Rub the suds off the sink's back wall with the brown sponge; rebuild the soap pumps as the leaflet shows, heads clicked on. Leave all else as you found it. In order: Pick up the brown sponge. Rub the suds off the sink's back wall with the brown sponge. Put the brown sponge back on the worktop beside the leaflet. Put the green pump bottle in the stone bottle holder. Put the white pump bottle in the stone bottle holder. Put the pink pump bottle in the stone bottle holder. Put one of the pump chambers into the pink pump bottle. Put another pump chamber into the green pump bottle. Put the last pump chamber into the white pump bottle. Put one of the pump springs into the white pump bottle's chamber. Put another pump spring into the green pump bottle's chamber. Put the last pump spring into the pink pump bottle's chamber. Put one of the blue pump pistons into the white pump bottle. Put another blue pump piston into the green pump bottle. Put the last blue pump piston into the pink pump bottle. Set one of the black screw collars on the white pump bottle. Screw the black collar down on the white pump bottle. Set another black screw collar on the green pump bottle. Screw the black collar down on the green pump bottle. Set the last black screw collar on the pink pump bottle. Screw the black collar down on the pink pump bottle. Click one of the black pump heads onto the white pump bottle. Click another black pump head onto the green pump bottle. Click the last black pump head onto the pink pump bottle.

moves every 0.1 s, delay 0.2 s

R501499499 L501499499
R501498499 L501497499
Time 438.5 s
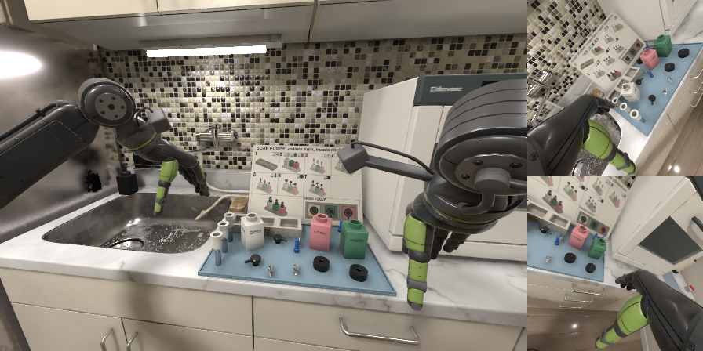C516 R555551310500600500553500584096t515488623i521606624m504606625r487607622l472604602e602519241 L460543354500600500446500416096t515512623i521394624m504394625r487393622l472396602e396537299 E532516

R501494499e499494501 L501493499e500495500
R500489499e499489501 L500488499e499490500
R500484499e499484501 L500484499e499486501
R501480499e499481501 L501479499e500482500
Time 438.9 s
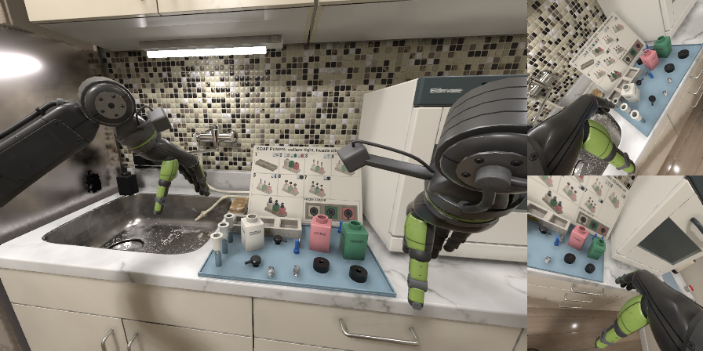C516 R555551310500600500554500584096t515488623i521606624m504606625r487607622l472604602e602519241 L460542354500600500446500416096t515512623i521394624m504394625r487393622l472396602e396538299 E532516

R501475499e498478500 L501475499e501477499
R501475499e498478500 L501475499e501477499
R500477499e499479501 L501477499e500479500
R500479499e499479501 L501479499e500480501
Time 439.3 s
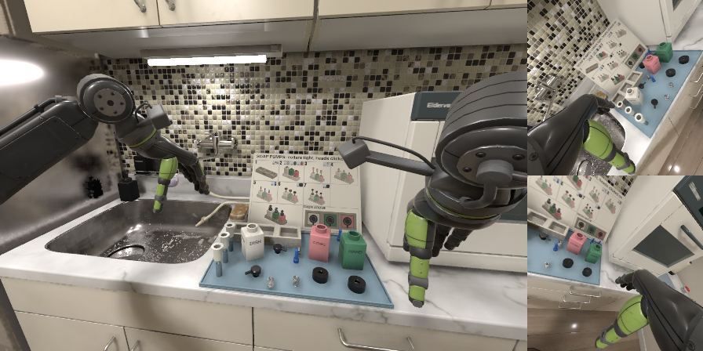C516 R556549310500600500553500584096t515488623i521606624m504606625r487607622l472604602e602519241 L460541354500600500446500416096t515512623i521394624m504394625r487393622l472396602e396537298 E532516

R501480500e499479501 L501479499e500481500
R501479499e499480500 L501479499e500481500
R501479499e500481500 L500479499e500481500
R501481499e500481501 L500481499e499483500
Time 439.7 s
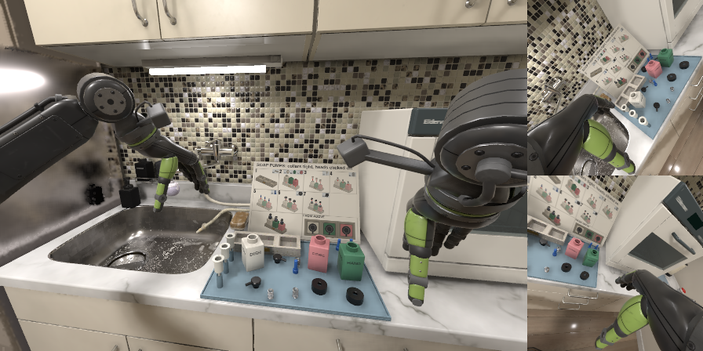C516 R555549310500600500553500584096t515488623i521606624m504606625r487607622l472604602e601518241 L461541354500600500446500416096t515512623i521394624m504394625r487393622l472396602e396535298 E532516

R501480499e500480501 L501480499e499482501
R500479499e499479501 L501478499e500480501
R500478499e499479500 L501477499e500479500
R501478498e499480500 L501478498e500480500
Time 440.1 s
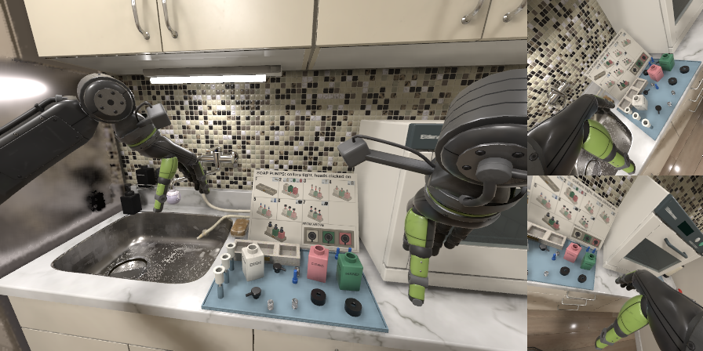C516 R555549310500600500554500584096t515488623i521606624m504606625r487607622l472604602e601519241 L460541354500600500446500416096t515512623i521394624m504394625r487393622l472396602e396537298 E532516

R501480498e500481501 L500480498e499482500
R501480499e500480501 L500480499e499482500
R500479499e499479501 L501478499e500481501
R500479499e499479500 L501478499e500481501
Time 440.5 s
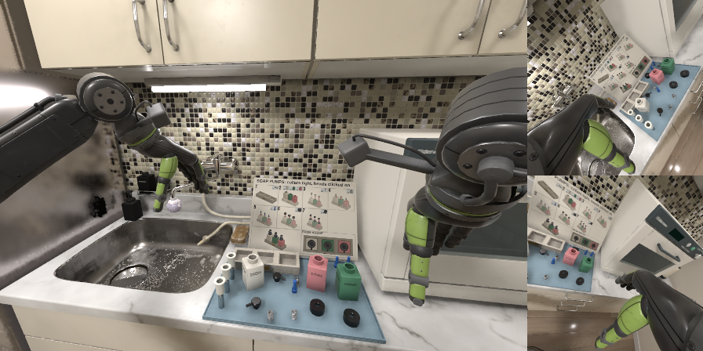C516 R556549310500600500554500584096t515488623i521606624m504606625r487607622l472604602e602519241 L460541354500600500446500416096t515512623i521394624m504394625r487393622l472396602e396537298 E532516

R500480498e499480500 L500480498e499481500
R501479498e500480501 L500480498e499481500
R501481498e500480501 L501480498e499483501
R500486498e501482501 L501485498e498487502
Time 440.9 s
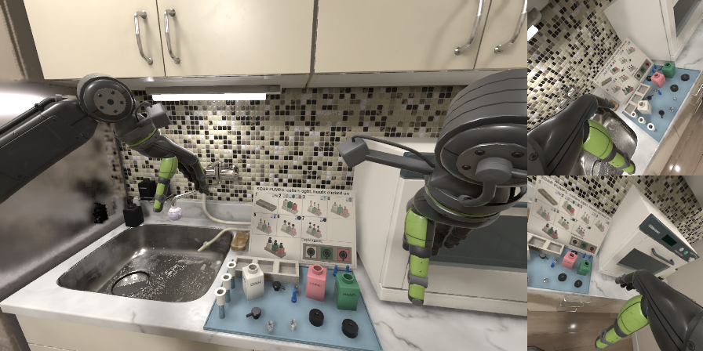C516 R556549310500600500554500584096t515488623i521606624m504606625r487607622l472604602e602519241 L460541354500600500446500416096t515512623i521394624m504394625r487393622l472396602e396537298 E532516

R500491498e500489501 L500491498
L500495499
hold
hold
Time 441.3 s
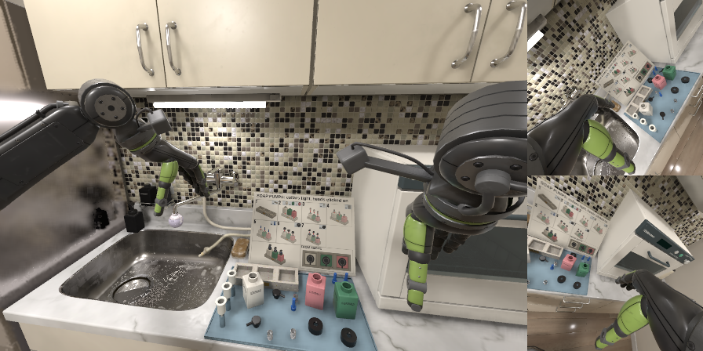C516 R555551310500600500554500584096t515488623i521606624m504606625r487607622l472604602e602518241 L460543354500600499446500416096t515512623i521394624m504394625r487393622l472396602e396537298 E532516

hold
hold
hold
B502502505
B505505512
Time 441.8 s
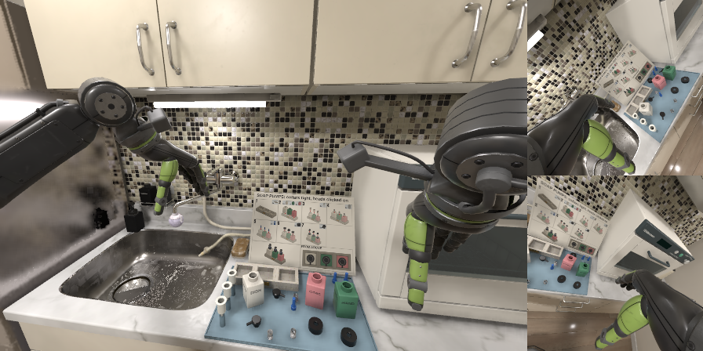C516 R555551310500600500554500584096t515488623i521606624m504606625r487607622l472604602e602518241 L460543354500600500446500416096t515512623i521394624m504394625r487393622l472396602e396537298 E532516

B508508520
B511512528
B514515536
B516518543
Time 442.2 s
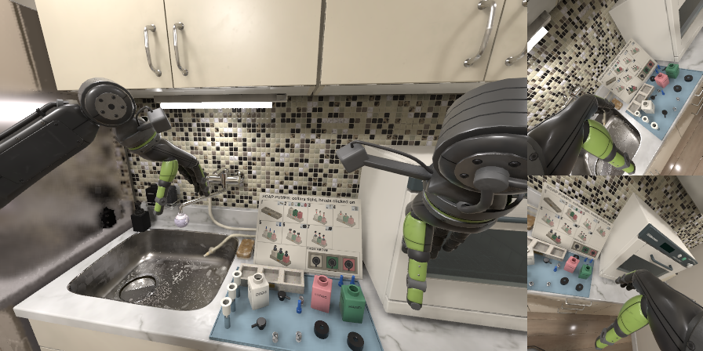C516 R555551310500600500553500584096t515488623i521606624m504606625r487607622l472604602e601518242 L460542354500600500446500416096t515512623i521394624m504394625r487393622l472396602e395537299 E532516

B519521550
B521524556
B523526562
B524528566
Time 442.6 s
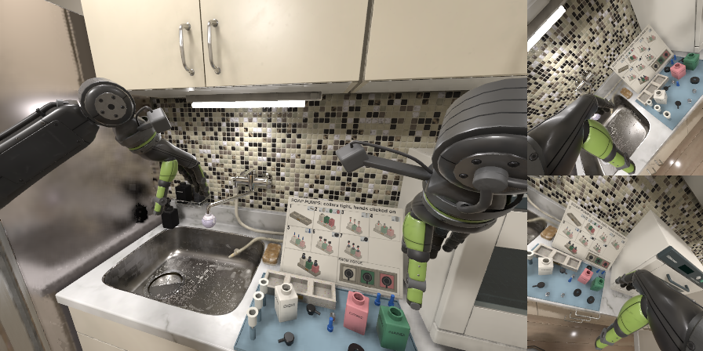C516 R555551310500600500553500584096t515488623i521606624m504606625r487607622l472604602e601518242 L460542354500600500446500416096t515512623i521394624m504394625r487393622l472396602e395537299 E532516

B526530571
B527532575
B528533577
B529534579
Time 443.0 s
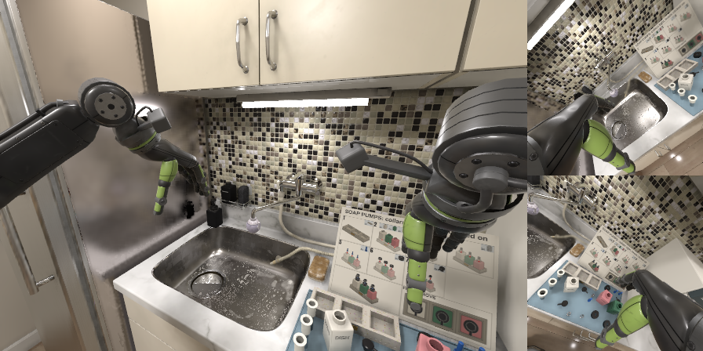C516 R555551310500600500554500584096t515488623i521606624m504606625r487607622l472604602e601518241 L460542354500600500446500416096t515512623i521394624m504394625r487393622l472396602e395537298 E532516

B529535581
B529535581
B529534580
B529534580
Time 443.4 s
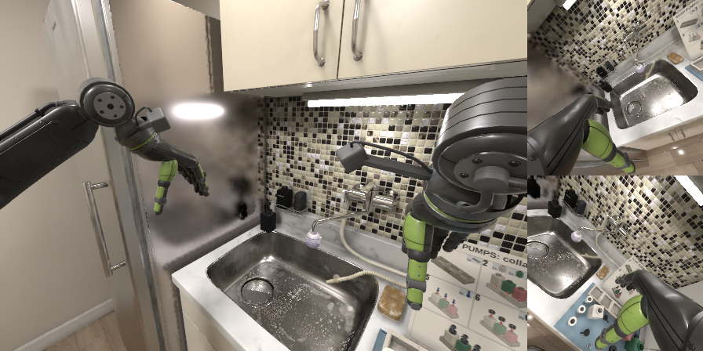C516 R555551310500600500553500584096t515488623i521606624m504606625r487607622l472604602e601518241 L460543354500600500446500416096t515512623i521394624m504394625r487393622l472396602e395537298 E532516

B529533578
B528532574
B526530571
B524528567
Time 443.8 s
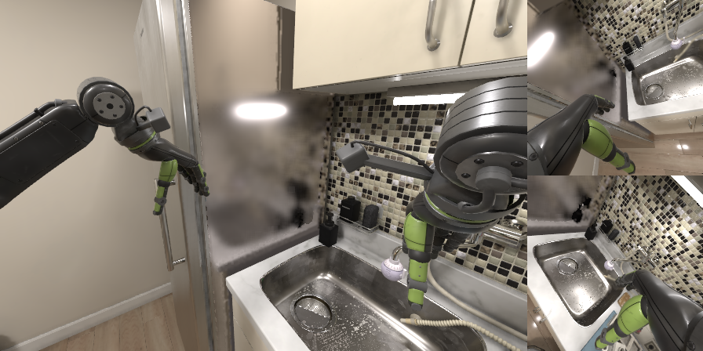C516 R555551310500600500553500584096t515488623i521606624m504606625r487607622l472604602e601518241 L460542354500600500446500416096t515512623i521394624m504394625r487393622l472396602e395537298 E532516

B523526562
B521524556
B518521550
B516518543
